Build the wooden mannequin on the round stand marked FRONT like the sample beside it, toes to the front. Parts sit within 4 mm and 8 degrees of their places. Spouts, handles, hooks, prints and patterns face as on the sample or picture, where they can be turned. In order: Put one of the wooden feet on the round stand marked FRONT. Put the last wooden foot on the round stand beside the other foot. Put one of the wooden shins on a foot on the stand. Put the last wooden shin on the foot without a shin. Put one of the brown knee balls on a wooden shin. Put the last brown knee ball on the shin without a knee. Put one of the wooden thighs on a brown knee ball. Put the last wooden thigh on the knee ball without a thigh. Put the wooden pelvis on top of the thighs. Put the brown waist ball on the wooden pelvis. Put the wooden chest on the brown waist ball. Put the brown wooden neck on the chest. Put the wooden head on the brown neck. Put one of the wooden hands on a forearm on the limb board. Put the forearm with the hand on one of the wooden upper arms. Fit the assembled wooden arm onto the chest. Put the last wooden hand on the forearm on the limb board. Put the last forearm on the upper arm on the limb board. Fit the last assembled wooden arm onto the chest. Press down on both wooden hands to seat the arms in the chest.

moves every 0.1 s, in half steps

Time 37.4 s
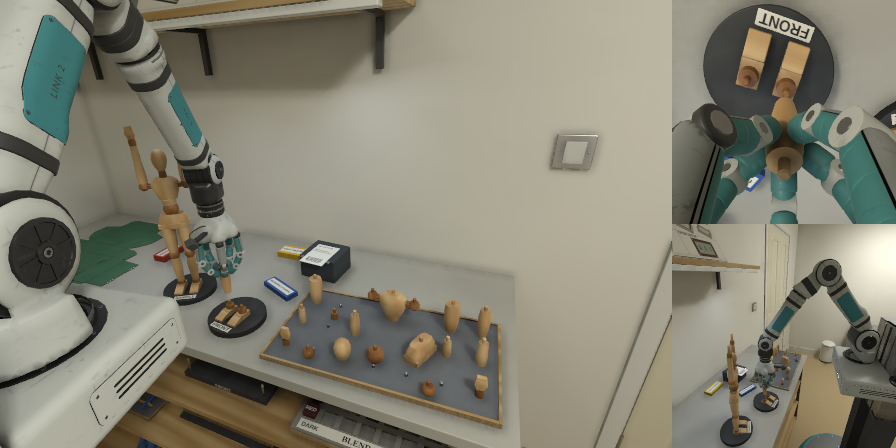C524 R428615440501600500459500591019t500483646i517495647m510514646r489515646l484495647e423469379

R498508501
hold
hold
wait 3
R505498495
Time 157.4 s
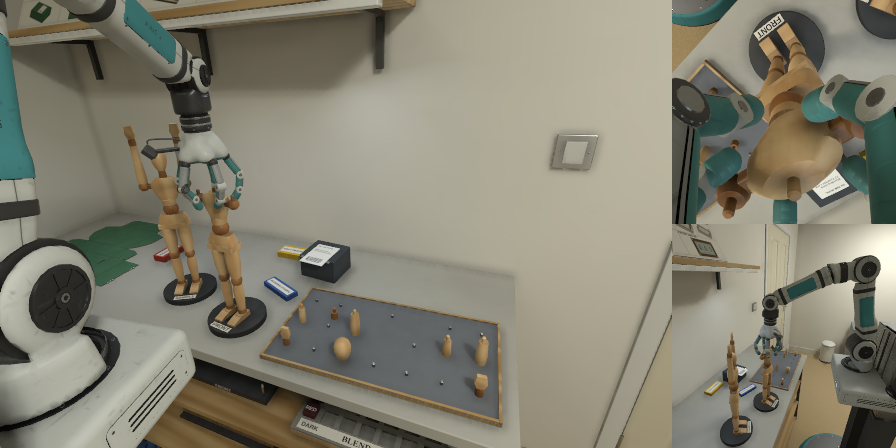C524 R431566435500600500549500587078t500463646i536486645m530542646r470543646l463486645e420464342

Rt500486501l488499502
Ri507499501r497503500
Rm501501500r499500500
R503496497m500499500r500499500
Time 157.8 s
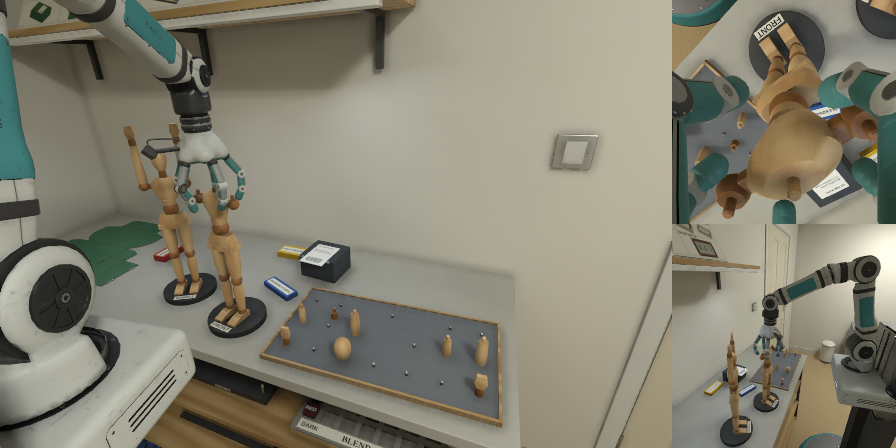C524 R431566435500600500549500587093t500453647i545485646m534546646r466547646l455485647e420464342

R503484497m499498500r501498500
R501470498m498498500r502498500
R501456498m498498500r502497500
R501450498m498497500r502497500
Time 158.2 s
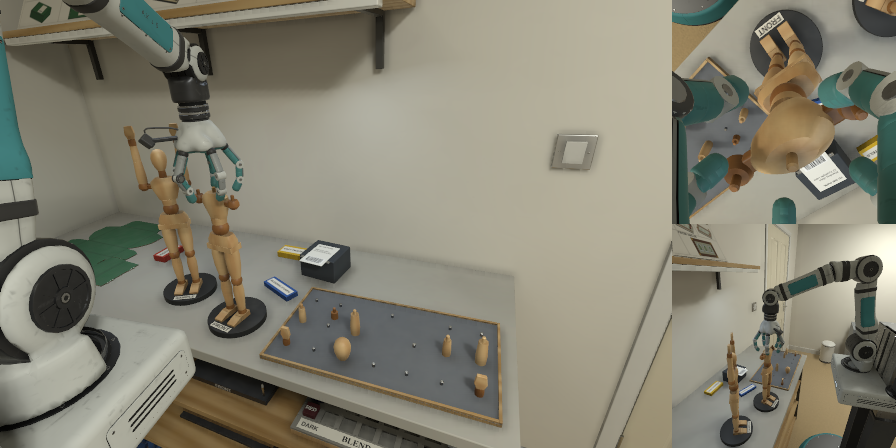C524 R431559436500600500549500587089t500452647i545485646m532544646r467545646l455485647e420464340

R501464498m498497500r502497500
Rm498497500r502497500
R501498498m498497500
Rr502497500
R505498495t500502500i499501500m499499500r501499500l502501500
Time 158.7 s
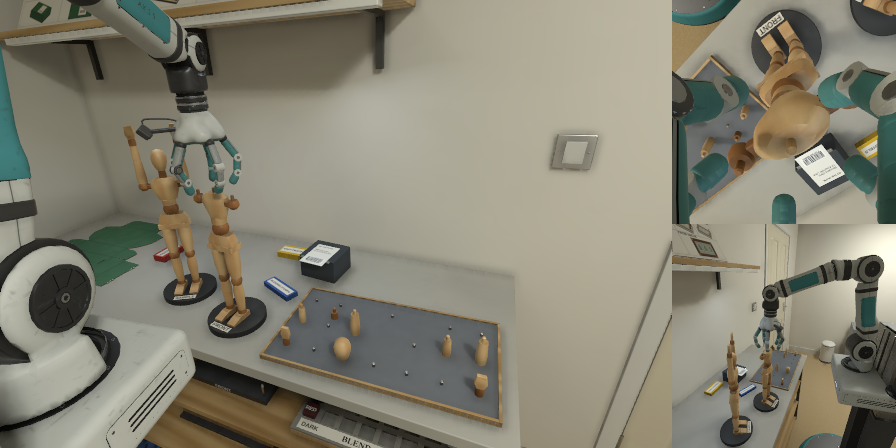C524 R431556436500600500549500587084t500452647i545485646m530541646r470542646l455485647e420463339

R522498488t500506500i495502500m498497500r502497500l505502500
R541498476t500509500i492503500m496494500r504494500l508503500
R566500463500496500500t500511500i490504500m494492500r506492500l510503500
R587500453500490500500t500511500i489504500m493491500r507491500l511504500
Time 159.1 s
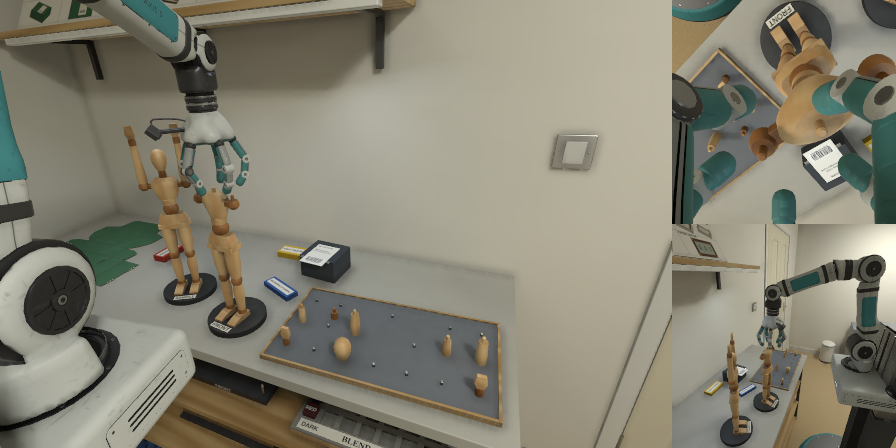C524 R439557431500600500548500588070t500461647i538487646m527536646r473537646l461487647e421463336

R598506450500488500500t500511500i489504500m493491500r507491500l511504500
R601516451499486498500t500511500i489504500m493491500r507491500l512504500
R596538463499484498500t500506500i490503500m493490500r507490500l510503500
R587560476500482500500t500506500i495501500m493490500r507490500l505502500
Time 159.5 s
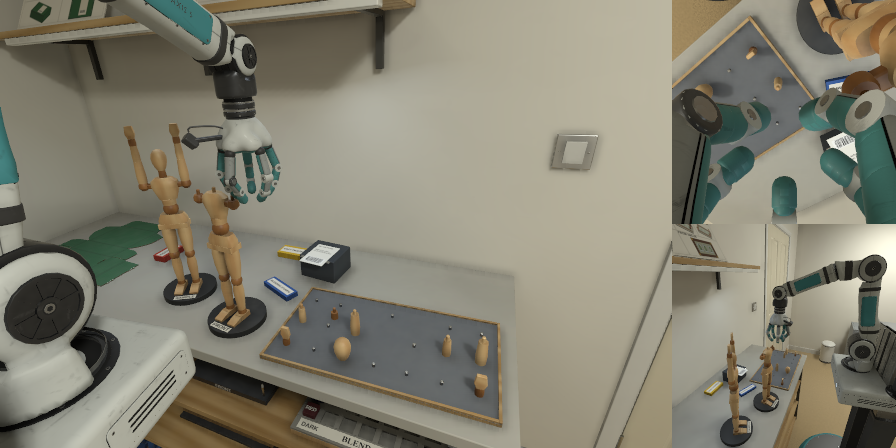C524 R460560422500600501538500592045t500474647i526492647m519526647r481527647l474492647e423463334

R573582492500480500500t500503499i497501499m498498499r501498499l504501499
R560596506499480498500t500511496i487504494m493491495r507491495l513504494
R549602513499480498500t500501500i499501500m499498500r501498500l502500500
R544602517499480498500t500502499i497501499m498497499r502497499l503501499
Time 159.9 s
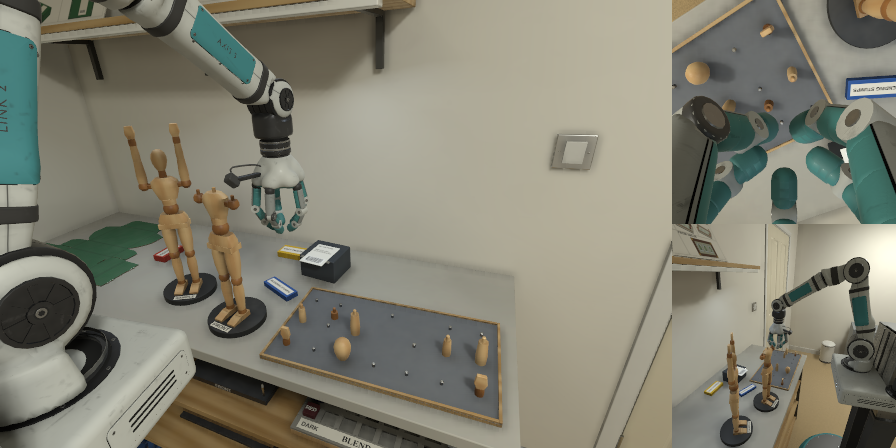C524 R473580423499600500524500597026t500481645i517494644m513518644r487519644l483494644e431466346

R544602517499480498500t500506496i491503495m493491495r507491495l510503495
R544602517502480499500t500497501i503499501m501501501r500500501l496499501
R544602515502482499500
R544602515502482499500i508497504m504505504
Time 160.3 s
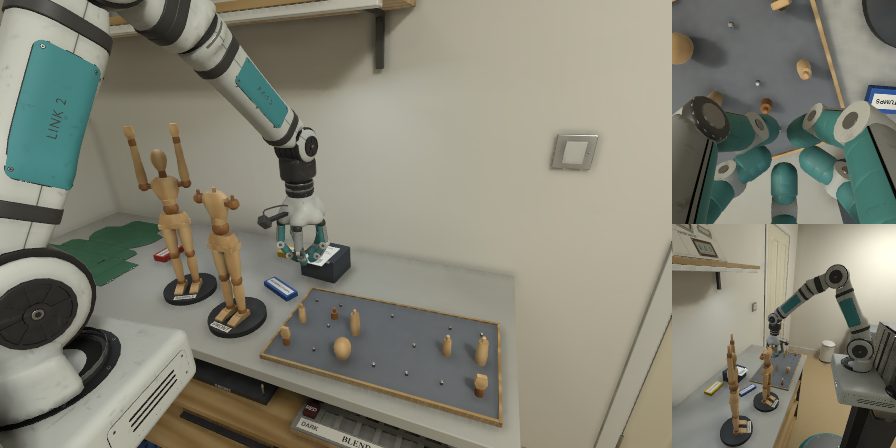C524 R482599426499600500512500599021t500481644i516495643m511515644r489515644l484495643e442474361

R542602517501484498500l496499502
R544602517501484498500
R542596515502486499500
R537586513500490500500
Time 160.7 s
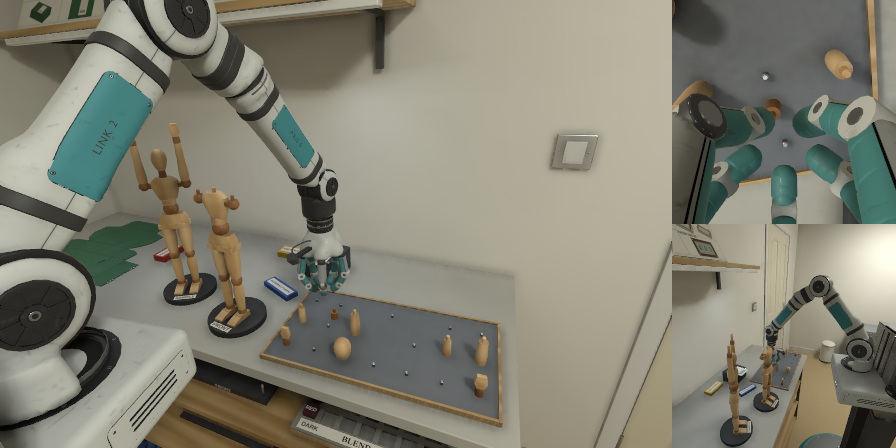C524 R492624431500600500498500600031t500476647i522493646m514519646r486519646l478493646e453486374

R527564509
R516542506501498498500
R507518502
R502504499
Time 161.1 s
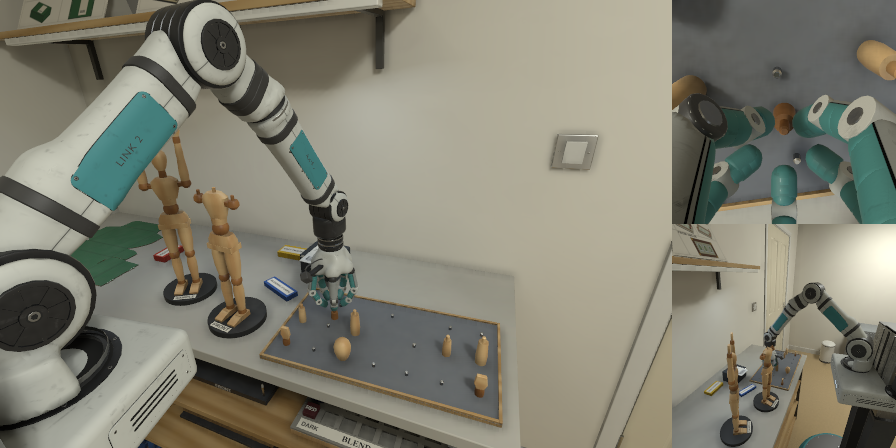C524 R496635432500600500496500600031t500476647i522493646m514519646r486519646l478493646e458494379

hold
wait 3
R498498499
R496498499
hold
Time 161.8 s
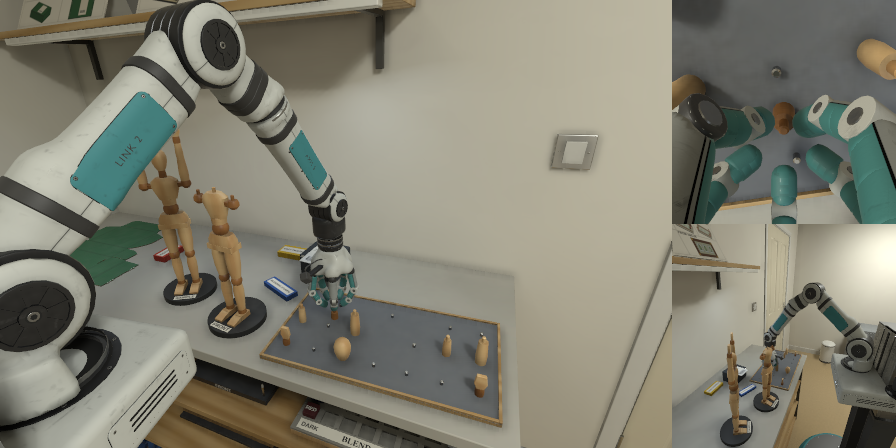C524 R496635433500600500496500600031t500476647i522493646m514519646r486519646l478493646e458494379

hold
hold
R502510499
R502522499
R501532498
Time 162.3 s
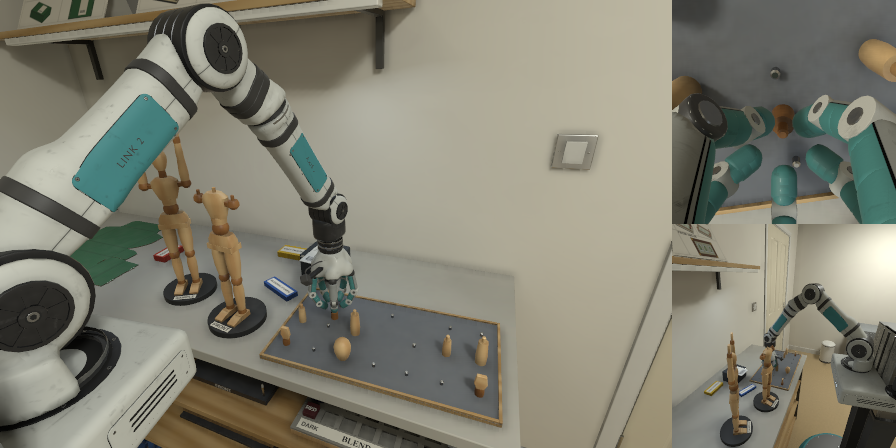C524 R496636433500600500496500600031t500476647i522493646m514519646r486519646l478493646e458495380

R499534496
R499530496
R499520498
R500510500
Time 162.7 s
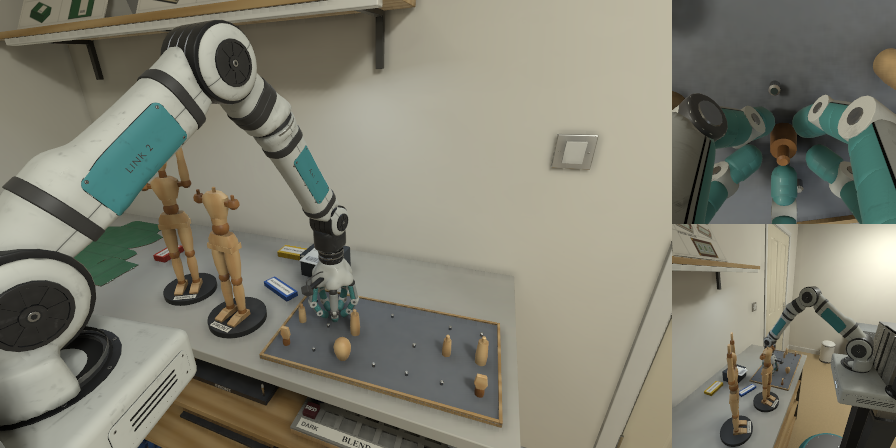C524 R496643433500600500496500600031t500476647i522493646m514519646r486519646l478493646e460499382

hold
hold
hold
Rt500504500i498501500m498497500r501498500l503501500
R499498498t500505500i496501500m497496500r502497500l505501500
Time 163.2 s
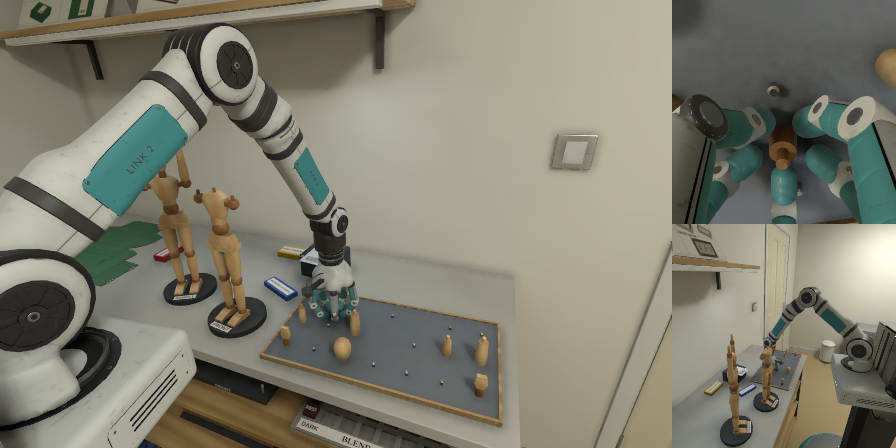C524 R496644433500600500496500600028t500478647i521493646m513518647r487518646l479493647e460500383

Rt500505500
Rt500505500i496501500m497496500r502497500l505502500
Rt500505500i496501500m497496500r502497500l505502500
Rt500505500i496502500m497496500r502497500l505502500
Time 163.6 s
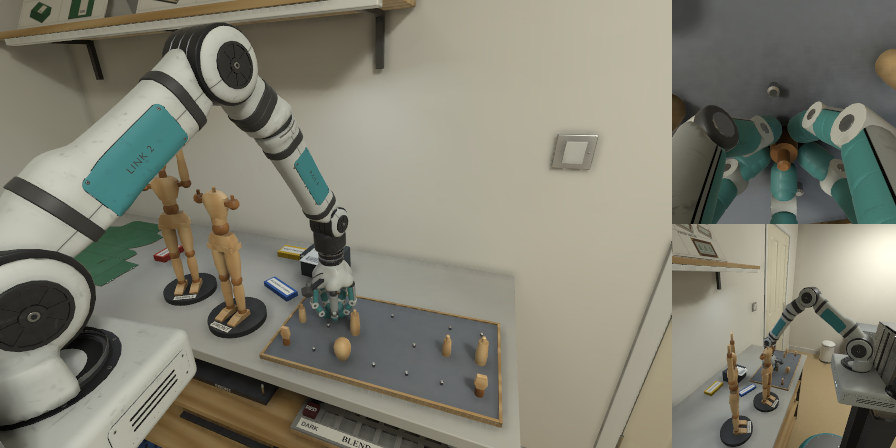C524 R496644433500600500496500600018t500484647i517494646m510514647r489515646l484495647e460500383

Rt500505500i496502500m497496500r503497500l505502500
Rt500502500i496502501m500499500r503496501l503501500
Rt500500499i496501500r503496500l501500499
Rt500504498i497501498m497495497r501498498l505501497
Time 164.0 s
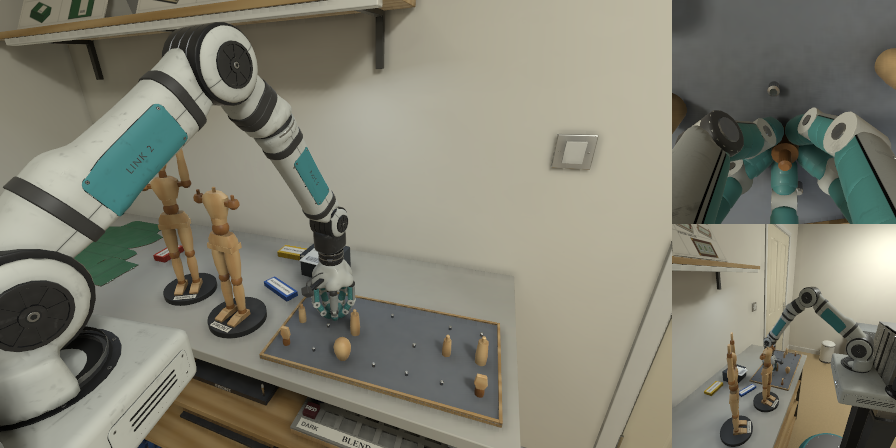C524 R496644433500600500496500600015t500485647i514495648m510513648r491513648l486495647e460500383

Rt500508496i492502494m493490494r505493494l510503494
Rt500512494i487504491m489486491r508489491l516505491
R499488498t500512493i486505491m489486490r509488491l516506490
R499472498t500511494l516506491
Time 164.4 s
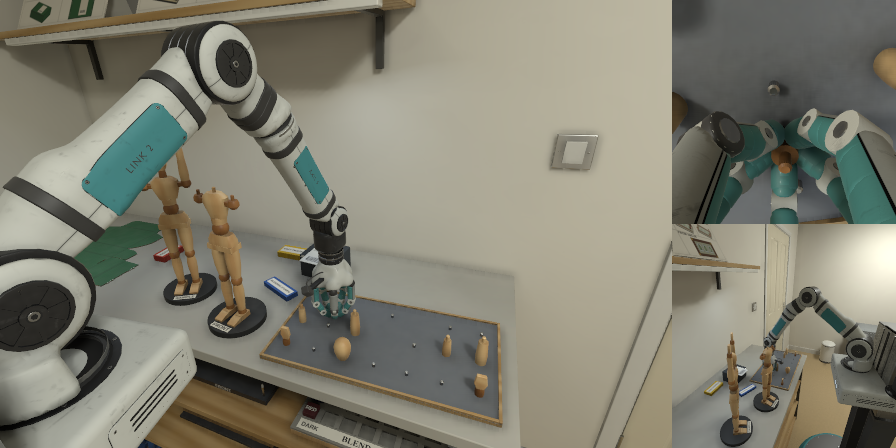C524 R496642433500600500496500600012t500488646i513496646m509512647r491512646l487495646e460499382

R499448498i487504492l515506491
R499422496501498502500r508488492
R495400497501496502500
R487390499500494500500
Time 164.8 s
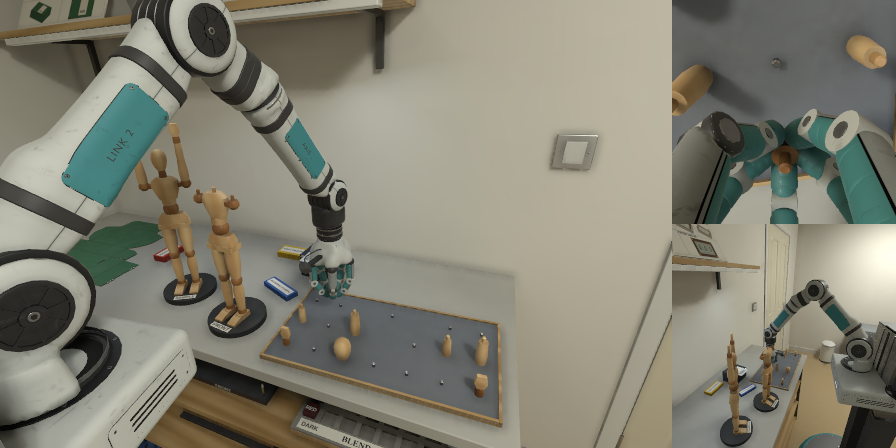C524 R496625433500600501494499600012t500488646i513496646m509512647r491512646l487495647e456490376

R475390501498494501500
R465394501498494501500
R455398504500494500500
R445402503500492500500
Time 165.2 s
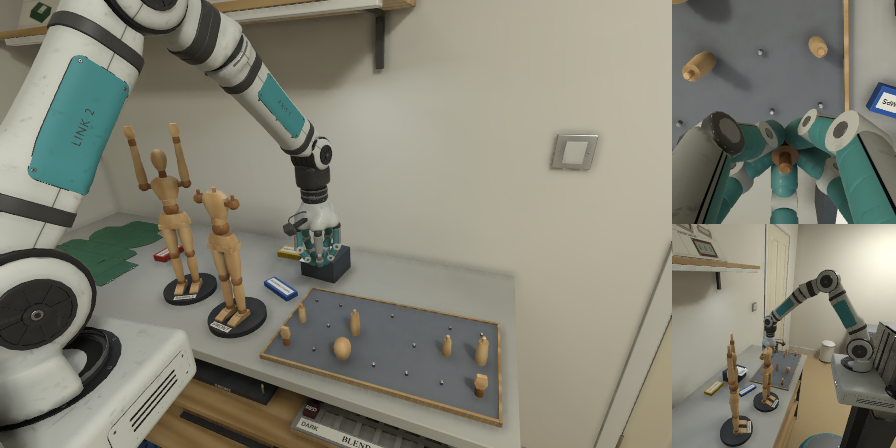C524 R487603433500600500489500599012t500488646i513496646m509512647r491512646l487495647e446478366

R438404503500492500500
R437408503499492502500l515507491
R437408505499494502500
R437408505500494500500
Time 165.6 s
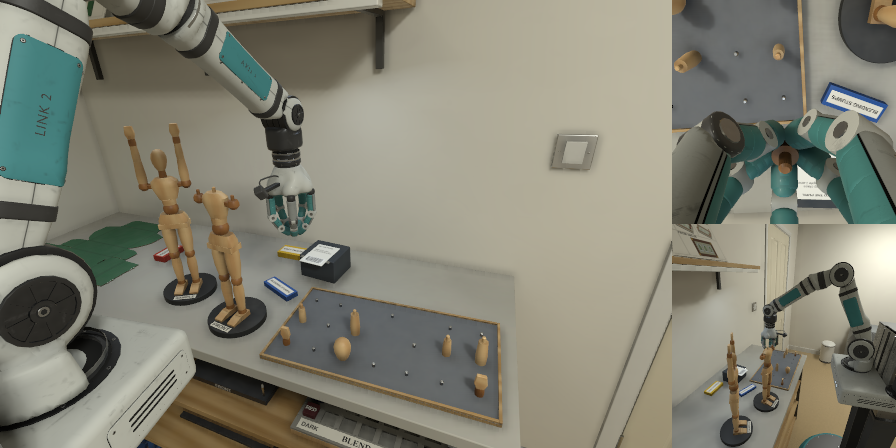C524 R474583435500600500484500599012t500488646i513496646m509512647r491512646l487496647e435470357

R437408503500492500500
R434408502501492502500
R435408504499492502500
R435408504498494501500
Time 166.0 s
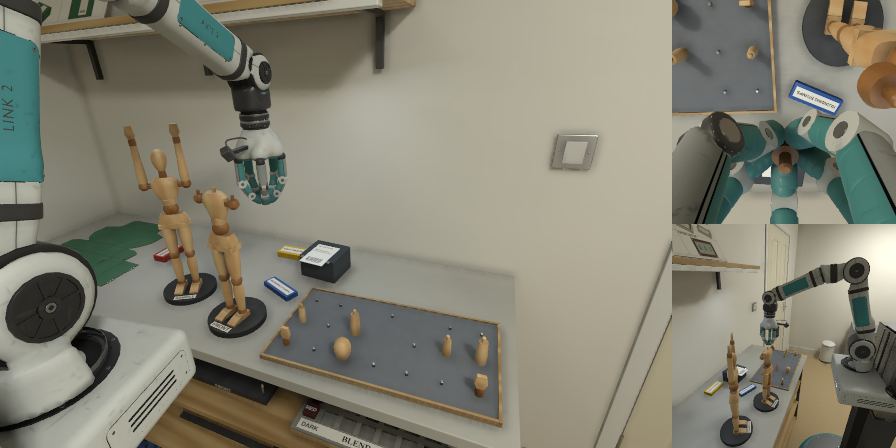C524 R460564436500600500478500598012t500488646i513496646m509512647r491512646l487496647e427466347

R431414505500494500500
R422422505501494502500
R416438505501494502500i487503492m489487490l514508491
R414460505
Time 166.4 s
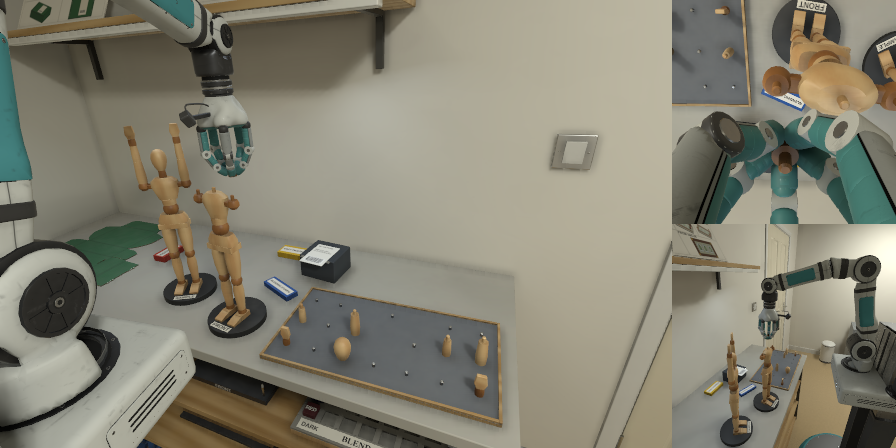C524 R442549437501600500474500597012t500488646i513496645m509512647r491512646l487496647e422464340

R426480504500498500500
R449492502
R471498502501498502500
hold
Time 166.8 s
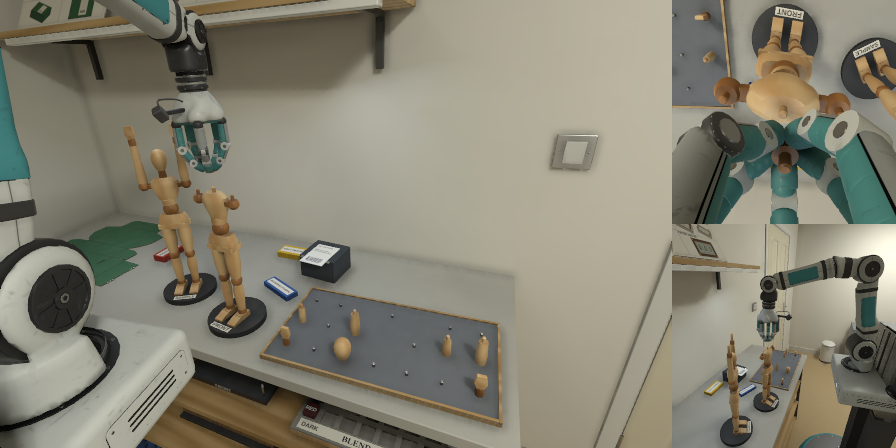C524 R432547438501600500473500596012t500488646i513496645m509512647r491512646l487496647e420463339

R501498498
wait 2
Ri488503493m488487490r509487491
hold
R503500497
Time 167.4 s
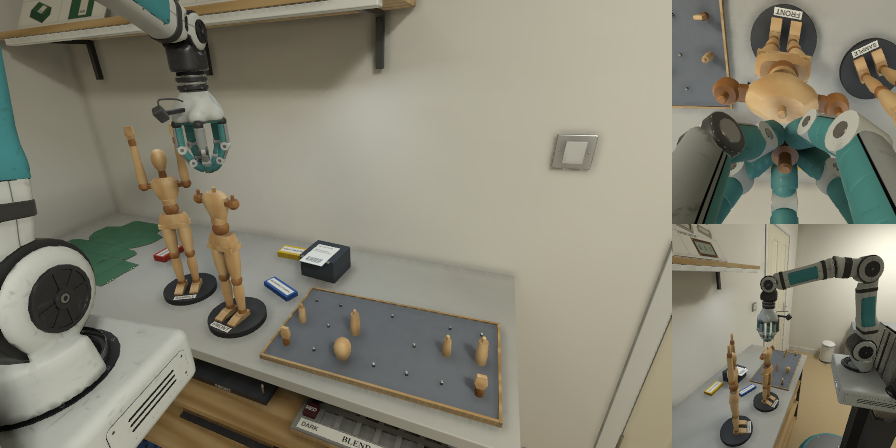C524 R432547438500600500473500596012t500488646i513496645m508512647r491512646l487496647e420463339

hold
hold
hold
R503512495498500501500
R505526495
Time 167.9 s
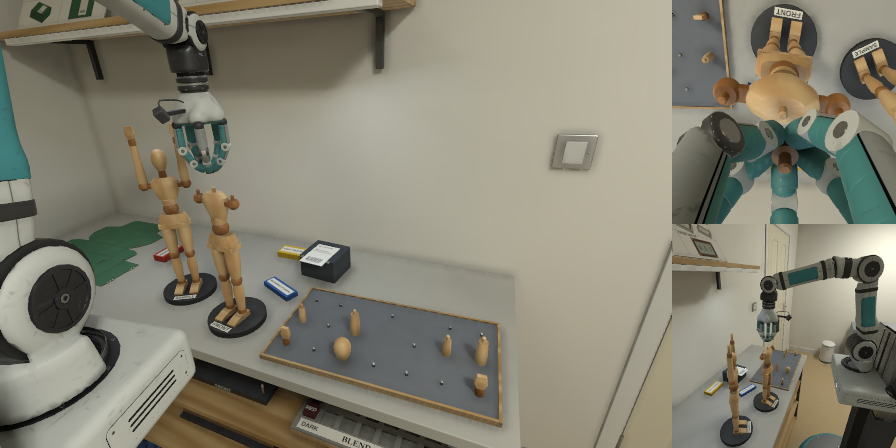C524 R433548438500600500473500596012t500488646i513496645m508512647r491512646l487496647e420463339

R505532496499500502500
R503530497499500502500
R501522498
R501514498
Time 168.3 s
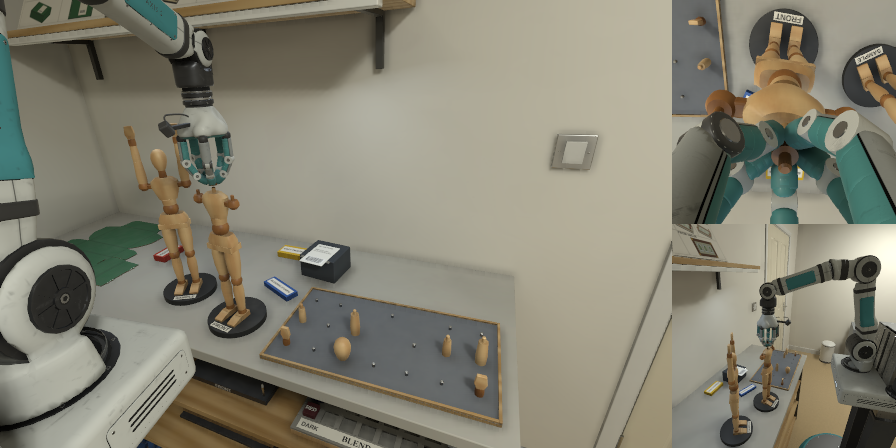C524 R433555438499600498473501596012t500488646i513496645m508512647r491512646l487496647e421464341

R501508496
R503508495
R501508498
R501508498l514509491
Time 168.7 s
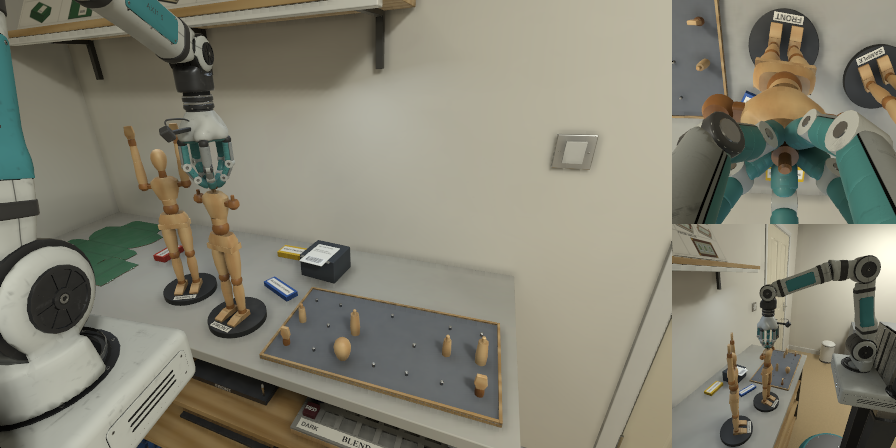C524 R433557438499600499473501596012t500488646i513496645m508512647r491512646l487496647e421464342

hold
hold
hold
R501508496t500513492i484504490m486483486r511483487l519510487
R501512496t500514492i483505489m485482485r512482486
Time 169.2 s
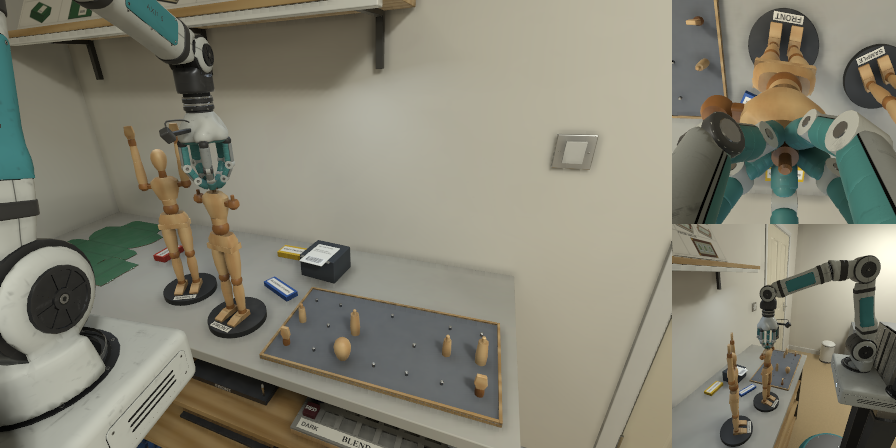C524 R433557438499600499473501596012t500488646i513496645m509512647r491512646l487496647e421464342

R501516496l520511486
R501518496
hold
hold
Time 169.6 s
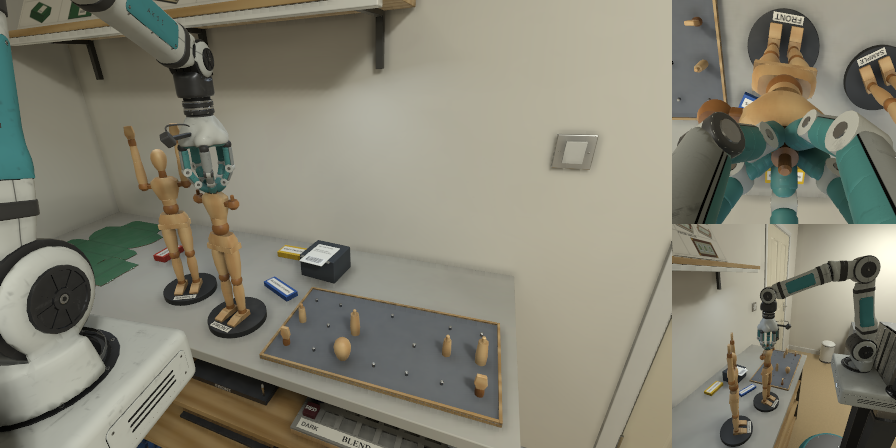C524 R433559437499600499473501596011t500488646i513496645m508512647r491512646l487496646e421464342

hold
R501502498
R501496498
R501496498
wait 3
Rt500511494i487503493m488487490r509486490l515509490
Rt500504498i496501498m496495497r503495497l505503497
Rt500499500i501500500m500501500r500501500l499500500
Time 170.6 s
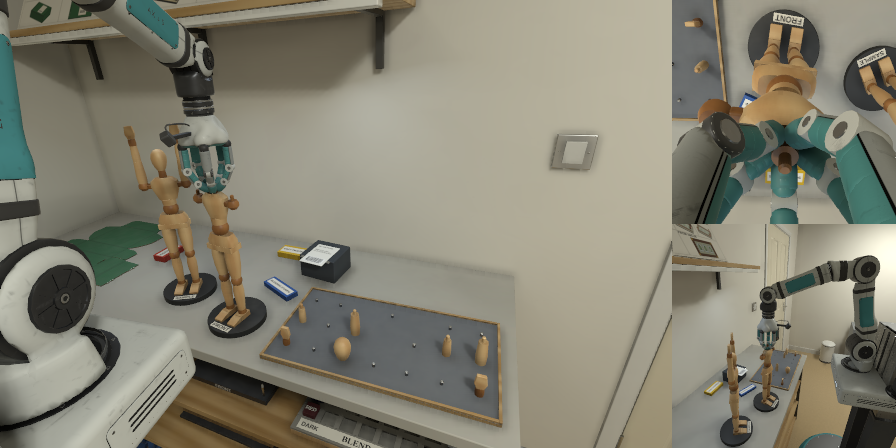C524 R433559437499600499473501596014t500487647i514496646m509513647r491513646l486496647e421464342

hold
Rt500499500m500500499r500500499
Ri500500499m500500499r500500499l500500499
Rt500497499i502499499m502502499r498502499l497499499
Rt500492500i507497500m503505500r496505500l493498500
Rt500493500i507497501m503504500r495505501l493498500
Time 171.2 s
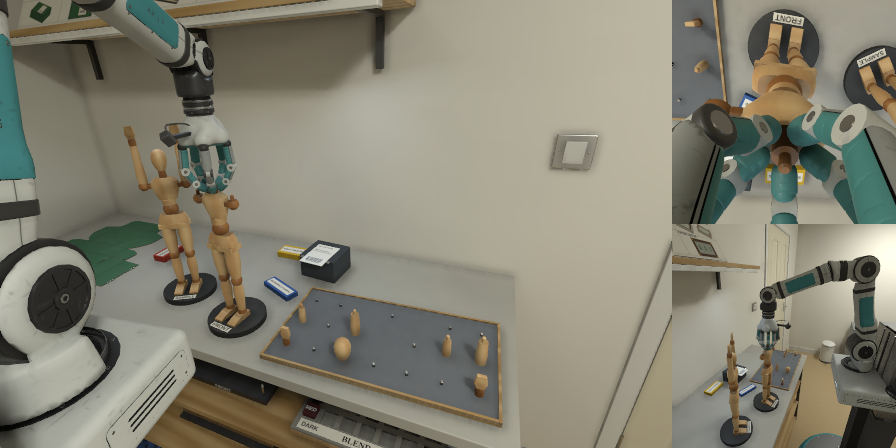C524 R433559437499600499473501596023t500481646i518495645m511516646r488517646l482494646e421464342

Rr497503501l496499500
Rt500499500i501499501m501500500r500500501
hold
hold
R503478497t500496500i503499500m502503500r498502500l496499500
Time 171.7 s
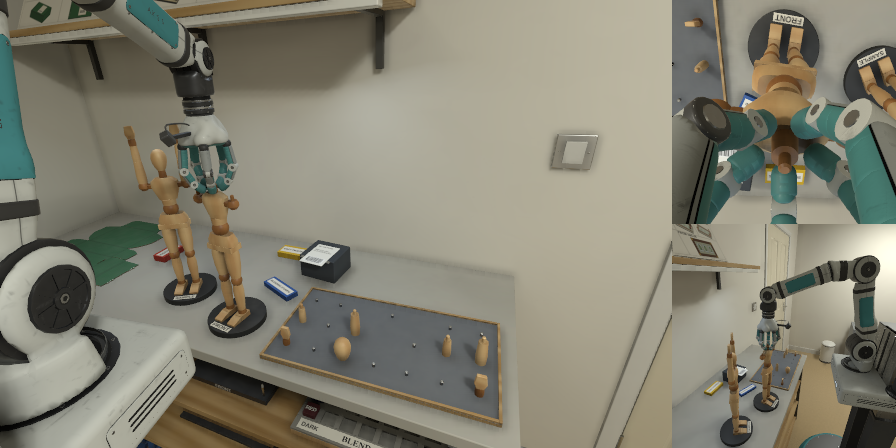C524 R433558437499600498473501596027t500479647i520493646m513517647r487518647l479493646e421464342

R505458495t500492500i507498500m504506500r496505500l493498500
R517442487t500489500i510497500m506509500r494508500l490497500
R533442478500502500500i509498500r495507500
R557460465
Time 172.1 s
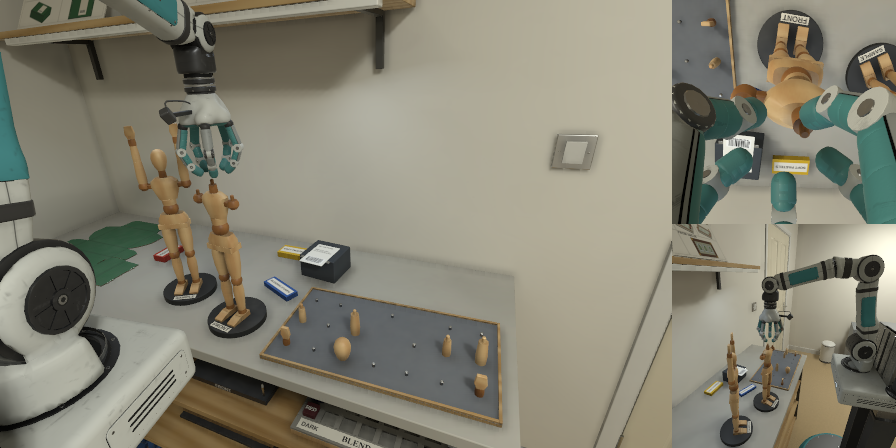C524 R436548435499600499473501596045t500469647i529491646m518524646r482524647l471491646e420463338

R576488452502502499500
R583524448502502501500l499499500
R578550451504502501500
R569570458
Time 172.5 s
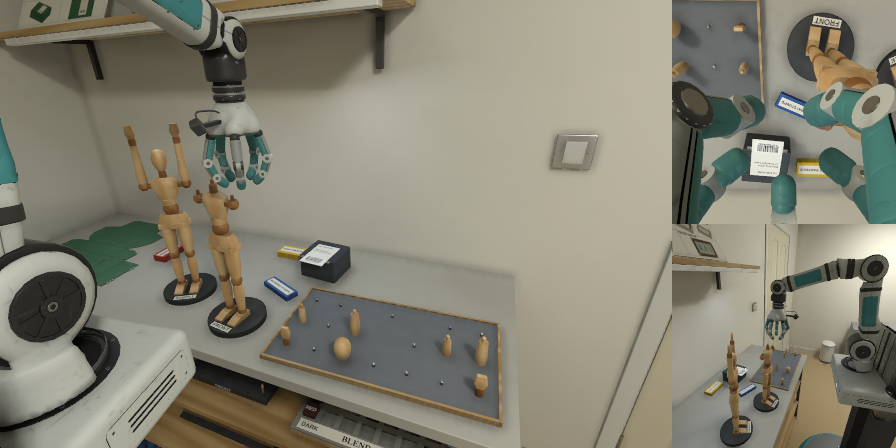C524 R452552426498600501475499597049t500467647i531490646m519526647r481526647l469490646e421463332

R562578462502502499500
R557584465504502499500
R554586464504502499500
R552586465504502499500
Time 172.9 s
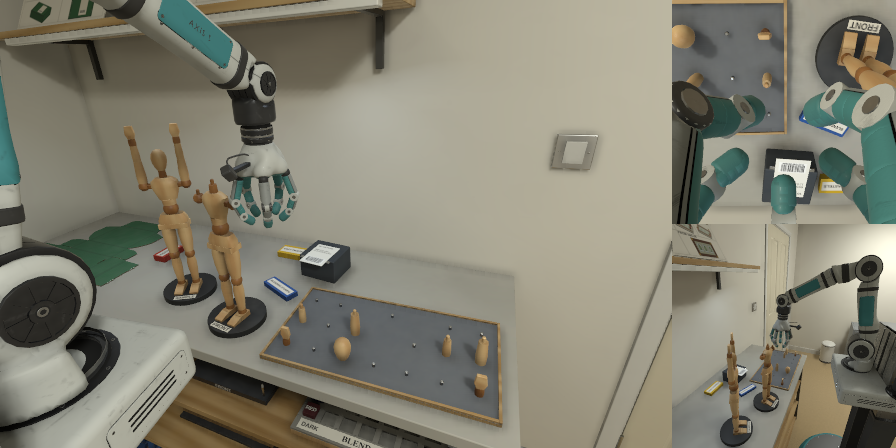C524 R466572418498600503476496597049t500467647i531490646m519526647r481526647l469490646e424463335

R553586467504502499500
R553586467504502499500
R555586466504502499500
R553586467504502499500
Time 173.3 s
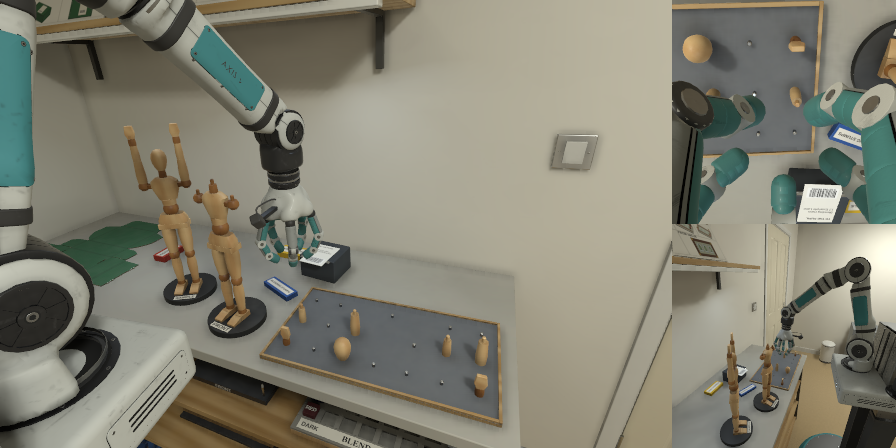C524 R478591411498600506478493597049t500467647i531490646m519526647r481526647l469490646e431465342

R553584467504502499500
R553584467504502499500
R553586467504502499500
R552586465502502499500
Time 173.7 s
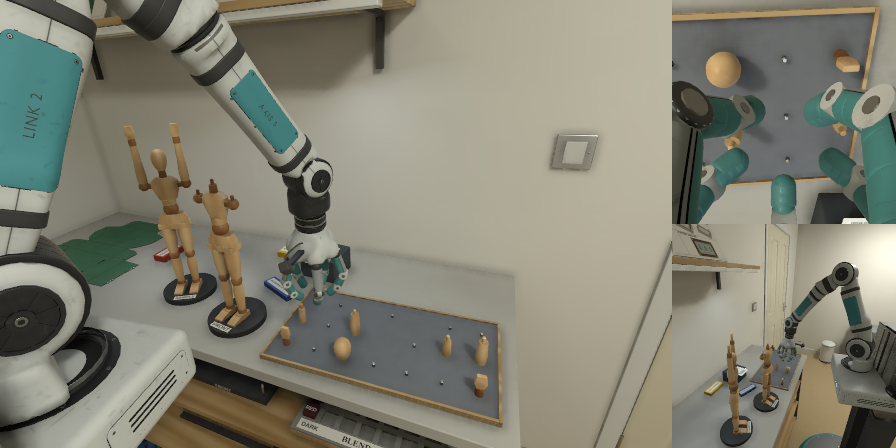C524 R487607405498600509479491597049t500467647i531490646m519526647r481526647l469490646e442470350

R553584467502502499500
R550578470502502499500
R542570472502502499500
R531552477
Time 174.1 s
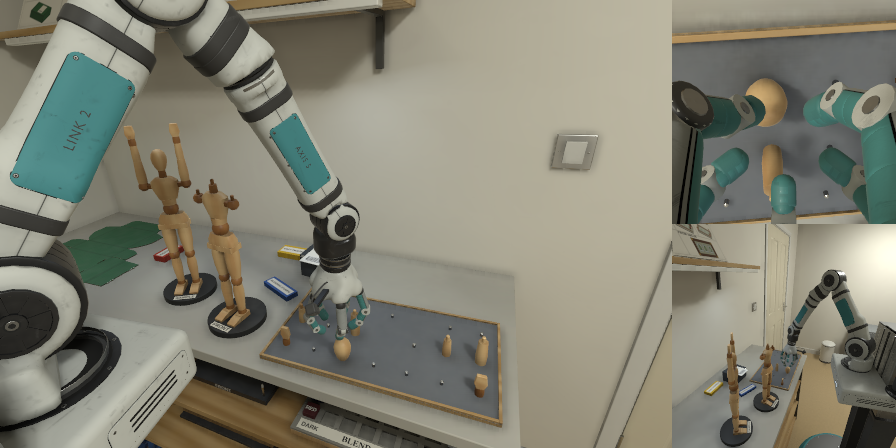C524 R498625399497599510480490597049t500467647i531490646m519526647r481526647l469490646e456478356

R521534486
R509514493501500498500
R501502496
hold
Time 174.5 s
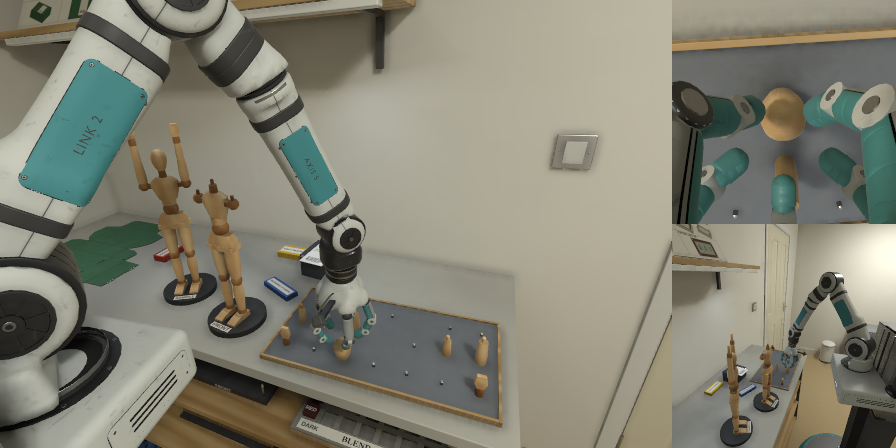C524 R501629397498599510480489597049t500467647i531490646m519526647r481526647l469490646e460480357

hold
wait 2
R498498499
R496498501
hold
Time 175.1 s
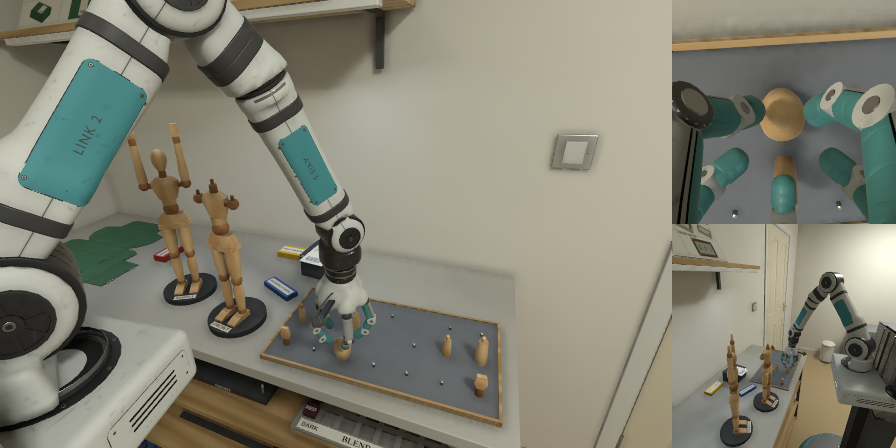C524 R501629397498599510480489597049t500467647i531490646m519526647r481526647l469490646e460480357

hold
hold
R499510498
R499524498
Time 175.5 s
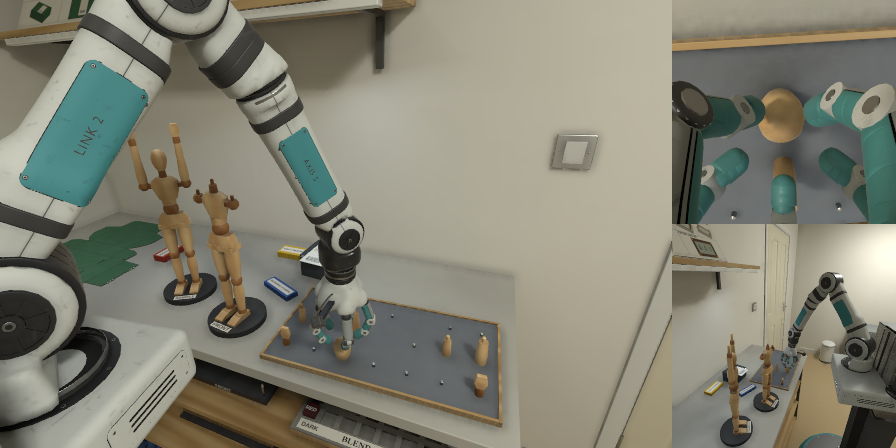C524 R501631398498599510480489597049t500467647i531490646m519526647r481526647l469490646e460481358

R500534500
R500534500
R499530498
R499520498
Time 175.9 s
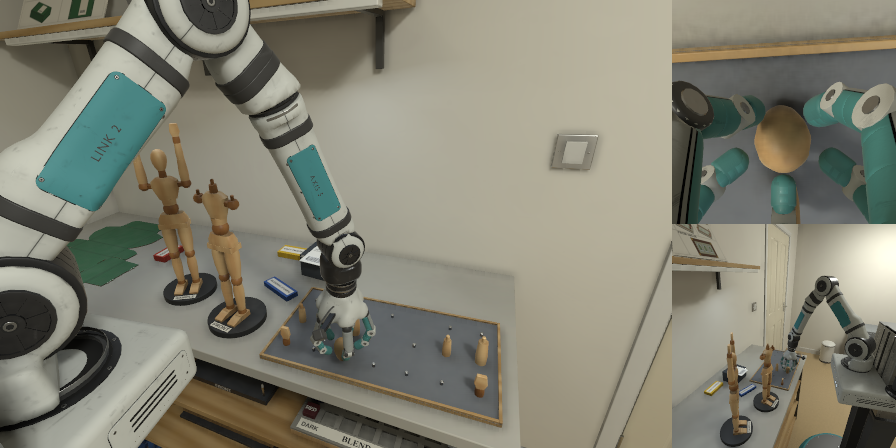C524 R501638398498599510480490597049t500467647i531490646m519526647r481526647l469490646e465485361

R499510498
hold
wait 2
Rt500504500i497500500m498497500r502497500l502501500
Rt500505500i496501500m497496500r503496500l504501500
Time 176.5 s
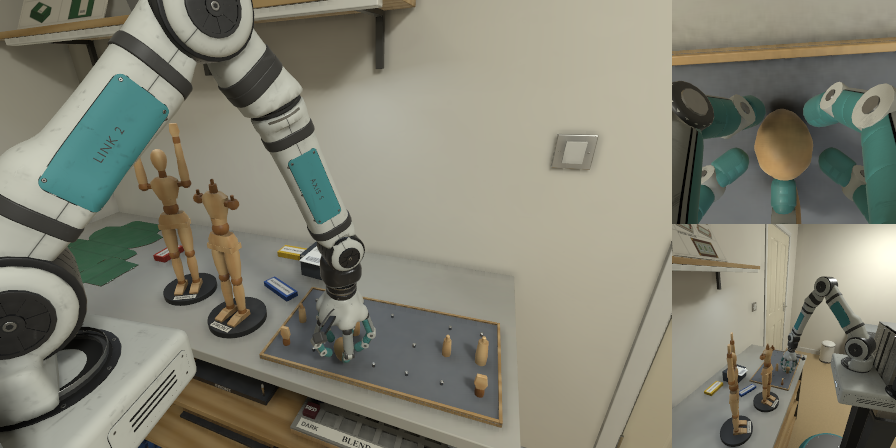C524 R501639398498599510480489597049t500467647i531490646m519526647r481526647l469490646e465486362

Rt500505500r503496500
Rt500505500i496501500m497496500r503496500l504501500
Rt500505500i496501500m497496500r503496500l504502500
Rt500505500i496501500m497496500r503496500l504502500
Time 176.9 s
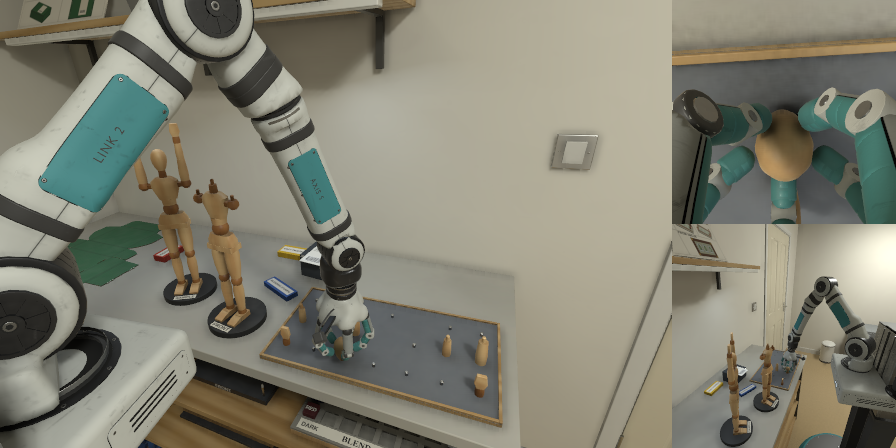C524 R501639398498599510480489597036t500474647i527491646m516521647r484521647l474491646e465486362

Rt500505500i496501500m497496500r504496500l504502500
Rt500500499i496502500m500500499r501500499l504501500
Rt500499499i498501500m500500499l504501500
Rt500505498i496501498m496494497r504494497l504501498
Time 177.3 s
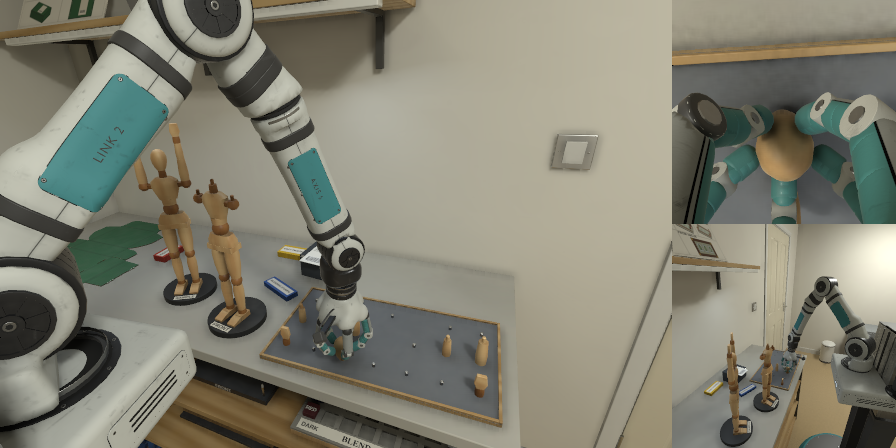C524 R501639398498599510480489597035t500475647i524492647m515521647r485521647l477493647e465486362

Rt500511496i490503495m491488494r508488494l510503495
Rt500515494i483505491m488483491r512483491l516505491
R498490499t500515493i482506490m487483490r513483490l517506490
R496474499
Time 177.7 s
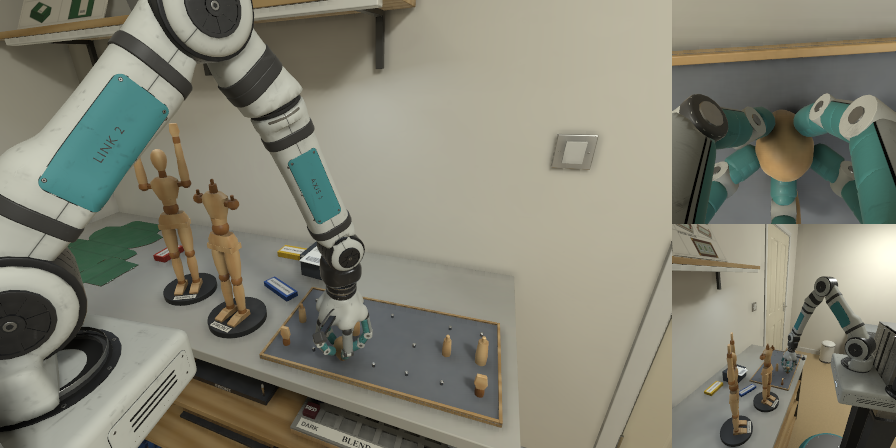C524 R501638398498599510480490597031t500477647i523493646m515519647r486519647l478493646e465486361

R487452506i483505491r512484490l516505491
R475430513m487484490
R462416519
R455410525500498500500
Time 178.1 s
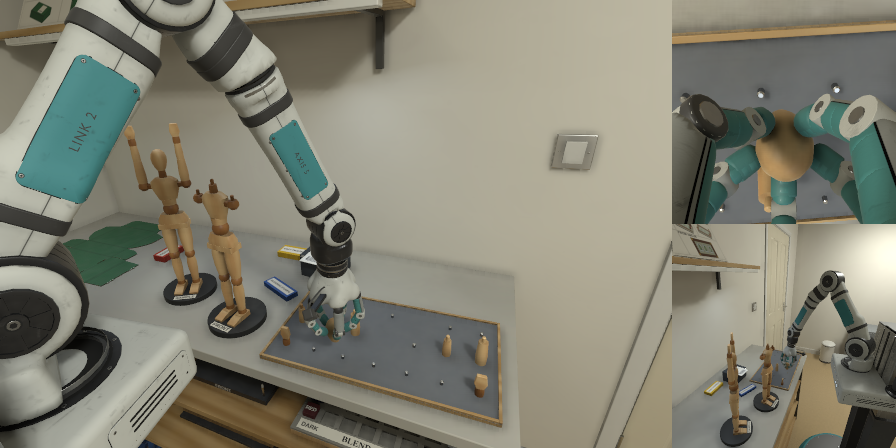C524 R496625400498599510480489597031t500477647i523493646m515519647r486519647l478493646e455477357

R452408528
R450406529501498502500
R449408527
R449408527501498502500
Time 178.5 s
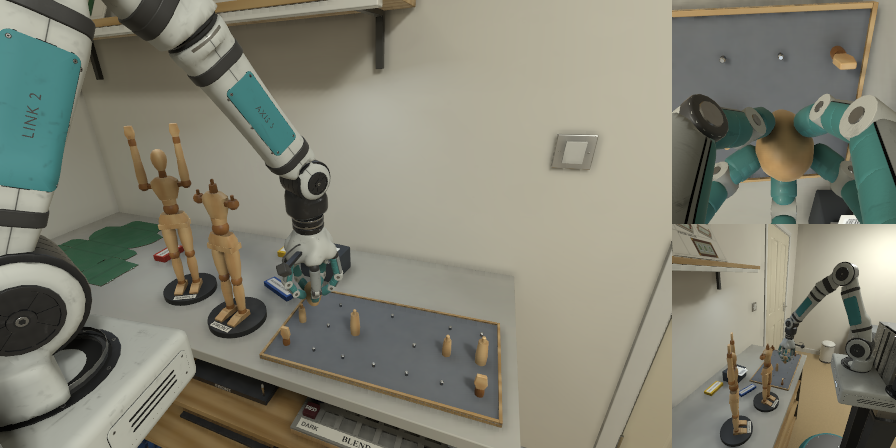C524 R485605407498599511479489597031t500477647i523493646m515519647r486519647l478493646e440468348

R450408529
R450408529500496500500
R450408529
R450408529t500515493r513484490l515505493
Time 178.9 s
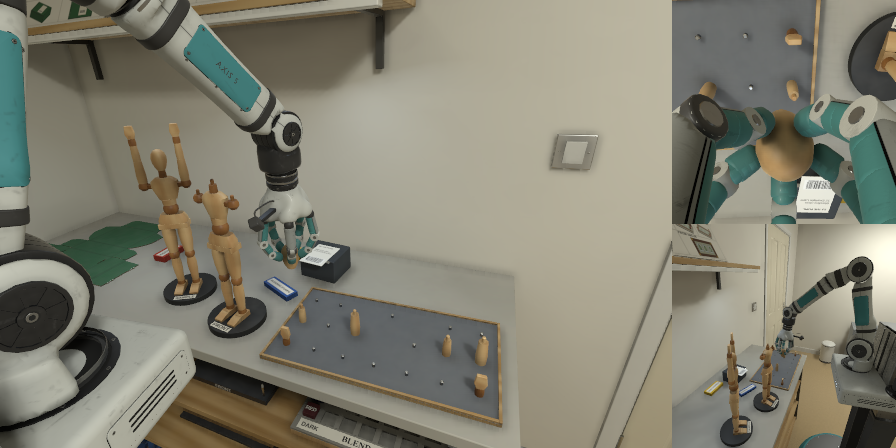C524 R476588412498599511477489597031t500477647i523493646m515519647r486519647l478493646e428464338

R450408529499498502500
R450408529
R452408528501498502500
R452408528
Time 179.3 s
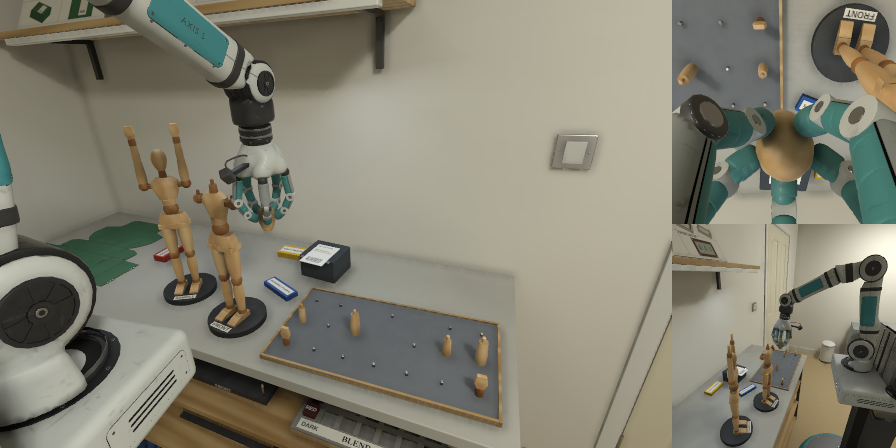C524 R463566419498599510476490597031t500477647i523493646m515519647r486519647l478493646e422462331

R450410530500496500500i484504492m486484489r513484489l515504492
R447414532
R437422536501498502500
R429434543
